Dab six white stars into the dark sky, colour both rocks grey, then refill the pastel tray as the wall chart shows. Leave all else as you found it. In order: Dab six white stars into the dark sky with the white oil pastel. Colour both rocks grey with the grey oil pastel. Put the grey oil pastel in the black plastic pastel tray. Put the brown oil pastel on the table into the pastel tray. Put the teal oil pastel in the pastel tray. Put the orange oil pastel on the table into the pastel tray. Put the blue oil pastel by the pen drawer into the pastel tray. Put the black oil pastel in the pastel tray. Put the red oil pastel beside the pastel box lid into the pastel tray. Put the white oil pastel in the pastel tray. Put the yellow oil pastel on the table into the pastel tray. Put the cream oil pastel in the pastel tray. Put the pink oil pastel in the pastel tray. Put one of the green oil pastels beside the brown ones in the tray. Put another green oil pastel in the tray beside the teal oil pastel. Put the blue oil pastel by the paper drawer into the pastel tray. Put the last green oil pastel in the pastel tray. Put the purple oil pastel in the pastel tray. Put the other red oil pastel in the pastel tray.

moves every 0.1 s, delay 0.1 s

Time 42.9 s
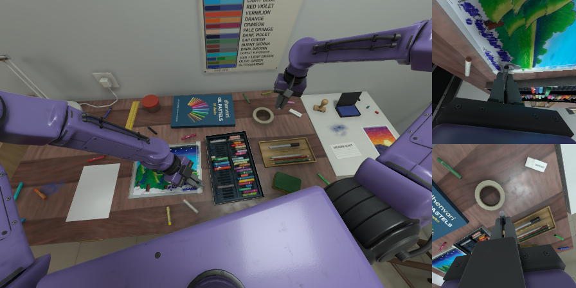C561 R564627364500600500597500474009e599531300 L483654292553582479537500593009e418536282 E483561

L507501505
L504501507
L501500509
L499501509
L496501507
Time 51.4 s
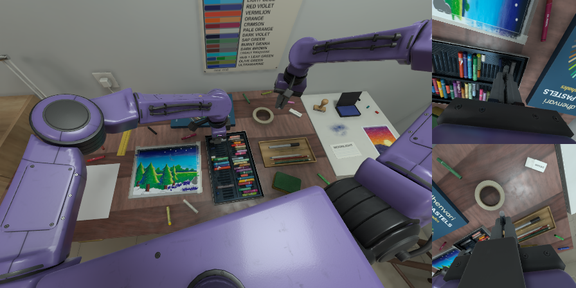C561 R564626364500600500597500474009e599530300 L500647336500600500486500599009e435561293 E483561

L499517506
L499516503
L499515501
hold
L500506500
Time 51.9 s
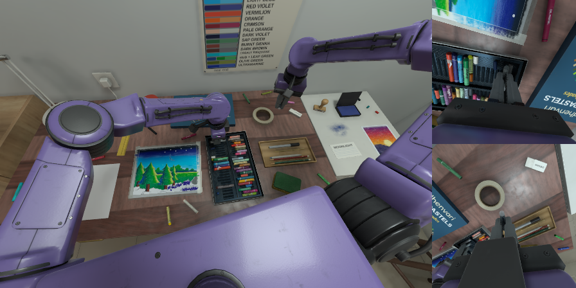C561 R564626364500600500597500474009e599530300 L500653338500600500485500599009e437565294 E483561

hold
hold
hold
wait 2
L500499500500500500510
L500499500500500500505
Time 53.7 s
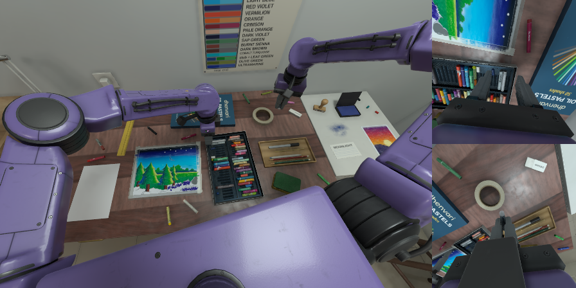C561 R564627364500600500597500474009e598531300 L488643338500600501494499600062e428559292 E483561

L413498500499519500500e434501476
L412500500499519501500e437505472
L412500499499519501500e441507469
L412501499499518501500
L412501499500518501500
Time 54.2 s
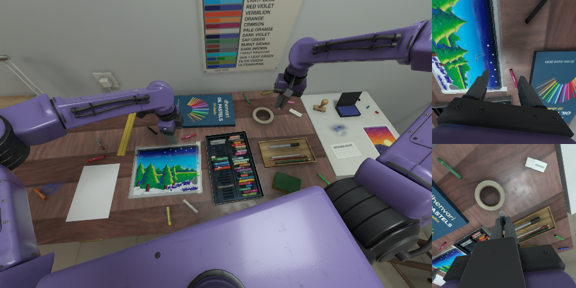C561 R564627364500600500597500474009e599531300 L455641339500600500519499598062e402558283 E483561

L412501500500518501500e456508464
L413500500500519500500e461511465
L413500500499519500500e466512466
L413500500500519501500e471511468
L414500500500518501500e476511471
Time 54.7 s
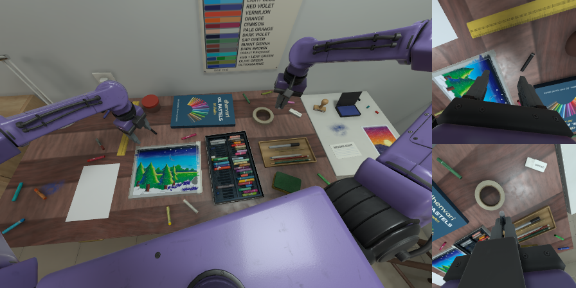C561 R564626364500600500597500474009e599530300 L424641339501600500541499591062e385562269 E483561

L414500500500518501500e480511473
L414500500500518501500e484512477
L415500500500518501500
L421500500500517501500
L431500500500515500500
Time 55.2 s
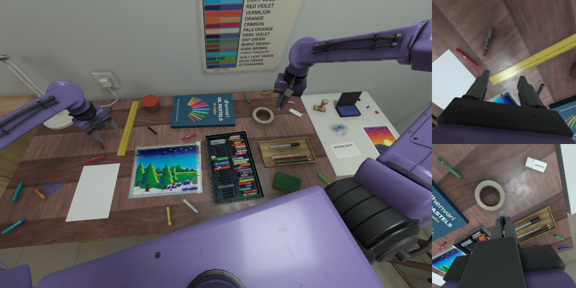C561 R564626364500600500597500474009e599530300 L387641339500600500564500577062e377566259 E483561

L447500500500512500500
L463499500500508500500
L479500500
L490500500500502501500
hold
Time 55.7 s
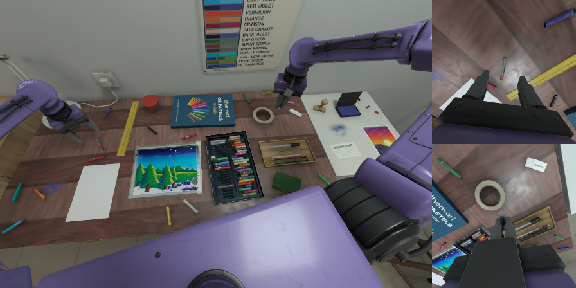C561 R564626364500600500597500474009e599530300 L369641339501600500574500568062e376568258 E483561

hold
hold
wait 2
L502511499500499500465
L504523497
Re500499500 L505537496500498500500e500516500
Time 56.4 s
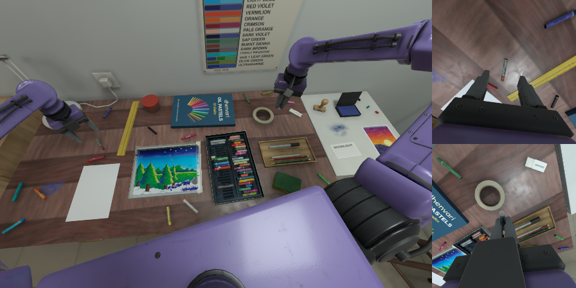C561 R564626364500600500597500474009e599530300 L369642340500600500574500567054e376569258 E483561

L505542496
L503538497
L501529498
L501517499
L500508500501500500480
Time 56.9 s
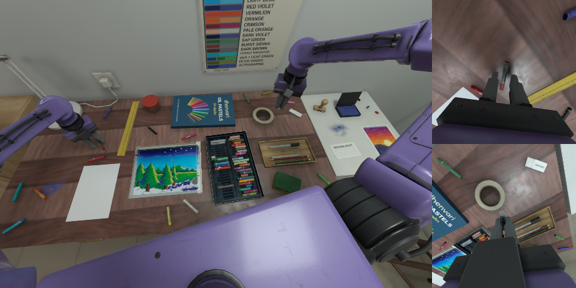C561 R564627364500600500597500474009e599530300 L370656338500600500573500569027e377575259 E483561

hold
hold
hold
hold
hold
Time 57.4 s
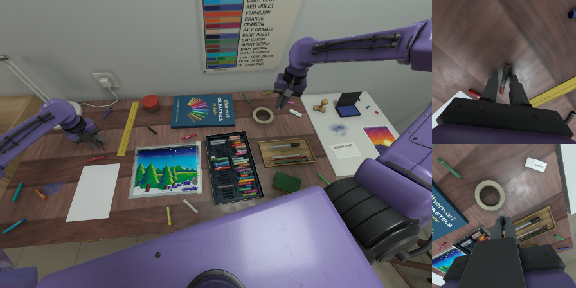C561 R564627364500600500597500474009e599530300 L370658338500600501573500569027e377576259 E483561

hold
hold
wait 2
L500488499
L503475499500501500500
L515458495500506500500
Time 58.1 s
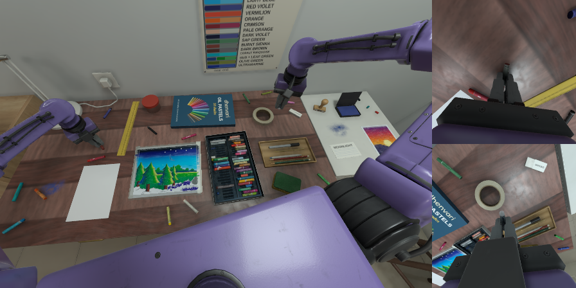C561 R564627364500600500597500474009e599530300 L370658338500600501573500569009e377575259 E483561

L532451489499514500500e490481482
L553459483499524500500e490484480
L570475477499532500500
L580489474499537500500
L585497472499539500500
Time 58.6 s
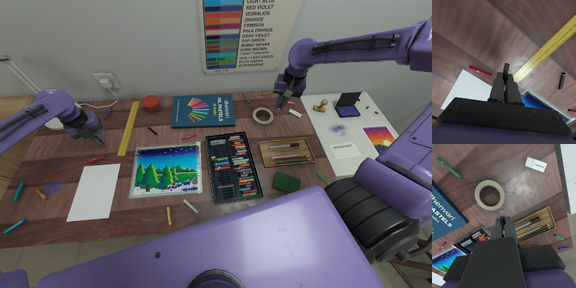C561 R564627364500600500597500474009e599531300 L387643333499600501588500548009e373569253 E483561

L587499471499540500500
L588501471499540499500e505499510
L588500471500540499500e509501517
L588500471500540499500e512502522
L588500471500540499500e517501529
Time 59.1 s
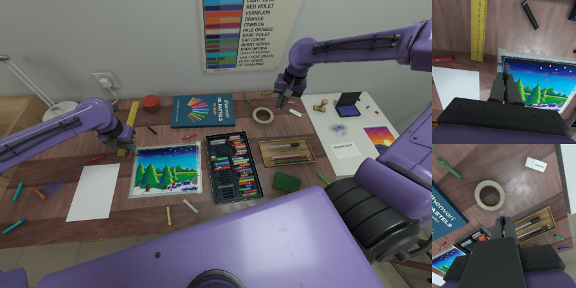C561 R564627364500600500597500474009e599530300 L420642322499600501600501497009e374567254 E483561

L588500471499540500500e521501535
L587501471499540500500e527502540
L588500471499540500500e534504544
L587501471500539499500
L587500471500539499500
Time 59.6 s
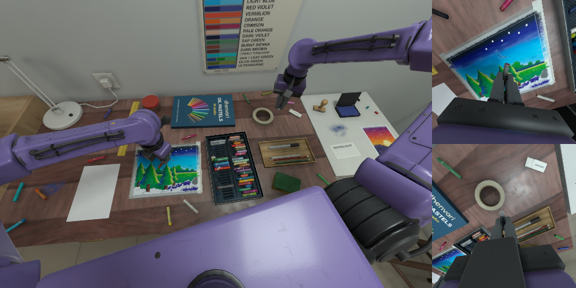C561 R564627364500600500597500474009e599530300 L454642311499600500584501446009e383568268 E483561

L587500471500539499500e554505545
L587500471500540500500e563508544
L587501471499540500500e568511540
L586503472499539499500e572512534
L575512475500534499500e566517525
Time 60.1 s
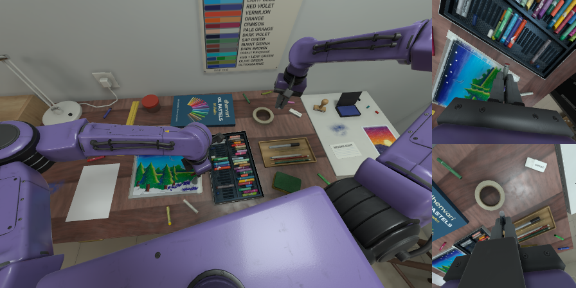C561 R564626364500600500597500474009e599530300 L485642301499600500549501413009e405569285 E483561

L561522479500527499500e555525516
L540528486500518499500e536526508
L521529493
L508526498
L502521500
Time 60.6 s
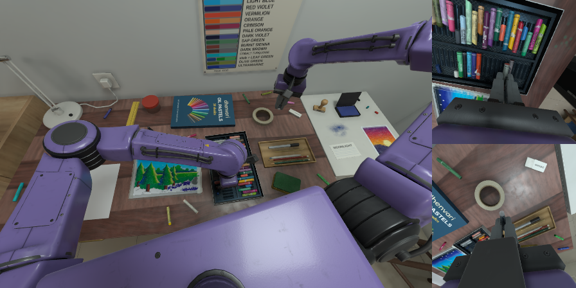C561 R564627364500600500597500474009e598531300 L507651293499600500515500401009e425578292 E483561

L501514500
hold
hold
hold
hold
hold
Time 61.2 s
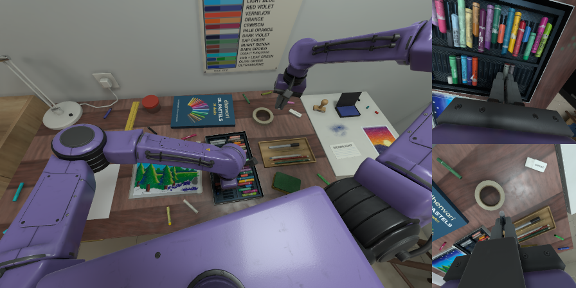C561 R564627364500600500597500474009e599531300 L508656293500600500515500401009e426581292 E483561

hold
L499500499500500500505
hold
hold
L500500500
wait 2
L500487500
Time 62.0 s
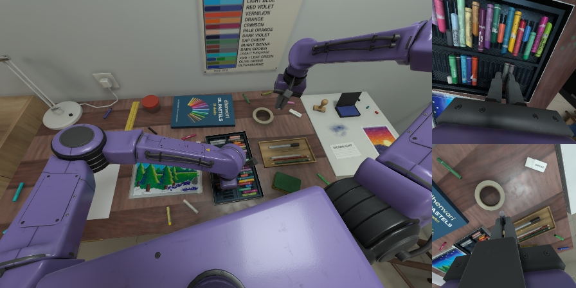C561 R564627364500600500597500474009e599531300 L508656293500600500515500401014e426581292 E483561

L496475501500497500500e494485501
L479463505501486499500e475474497
L459461509501473498540e455471490
L438470514501459498540e436471480
L425483516501450497540e427476470
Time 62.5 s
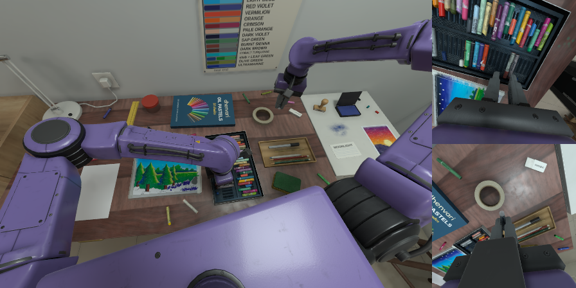C561 R564627364500600500597500474009e598531300 L500645295501600501531501405038e420574291 E483561

L418493518501444497500e427481462
L415498519502442498500e430484455
L414499517502441499500e434488449
L413501515502441499500e441490445
L413500512502441499500e448493442
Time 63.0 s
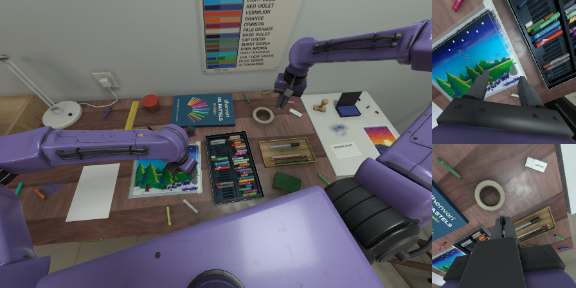C561 R564626364500600500597500474009e599530300 L469641302503600505587500451062e392566277 E483561

L412501509503441500500e454493439
L412501505503441500500e460497437
L413500502503442501500e467499438
L413500499503442501500e472501437
L412501497502442502500e478503440
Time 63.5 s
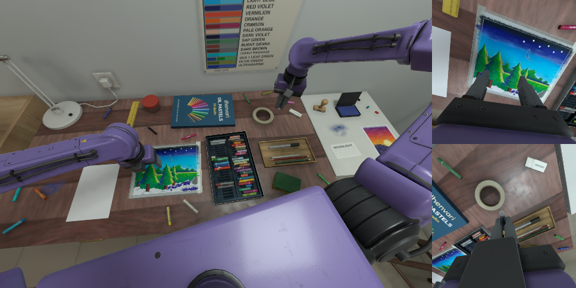C561 R564627364500600500597500474009e599531300 L439642305499600509598499521062e373565253 E483561

L412501495502441503500e483505444
L412500493502441503500
L413500490501441504500
L412501488501441504500
L412501486500441504500
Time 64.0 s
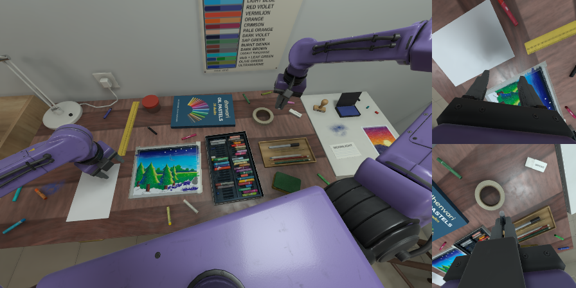C561 R564627364500600500597500474009e599531300 L401642303489599507547499588062e367567231 E483561

L413501485500441504500
L413500483500441504500
L414500482499441504500
L414500481499441504500
L415501481498441503500e499504500
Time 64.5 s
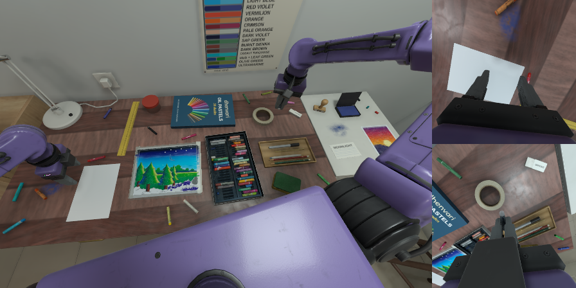C561 R564627364500600500597500474009e599531300 L368642298483598495470500595062e366568220 E483561

L416501480497442503500e500502508
L416500480497442503500
L417500481497442503500
L418499481497442503500
L424500483497445502500
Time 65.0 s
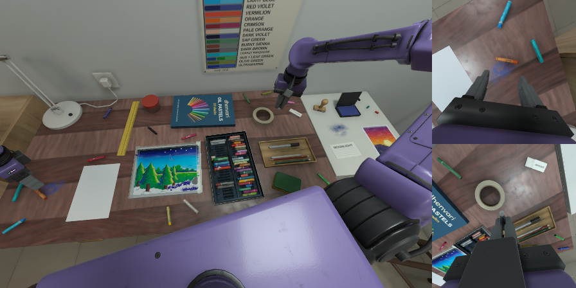C561 R564627364500600500597500474009e599530300 L335642291491598480411501546062e366568223 E483561

L432499485497451502500
L447499489498462501500
L462499492498473501500
L478499496499484501500
hold
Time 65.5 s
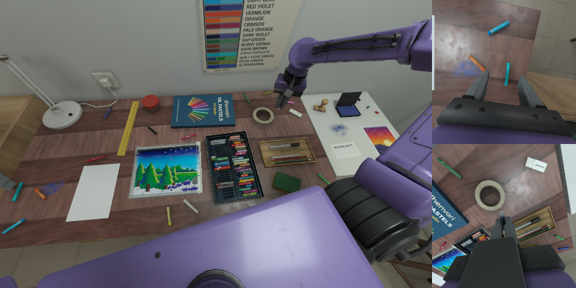C561 R564627364500600500597500474009e599530300 L312642285504597475401501490062e369569241 E483561

hold
hold
L499500500500500501500
hold
hold
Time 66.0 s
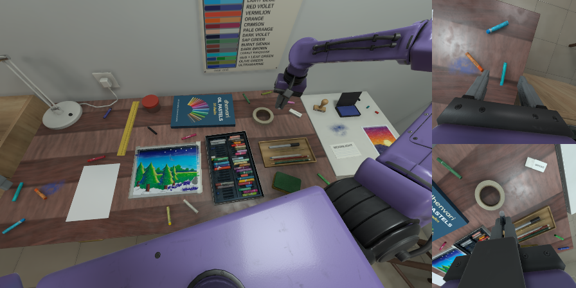C561 R564627364500600500597500474009e599530300 L311642285504597474401500486062e370571245 E483561

hold
L500511498500500500465
L499523498
L499535497500501500500
L499540498
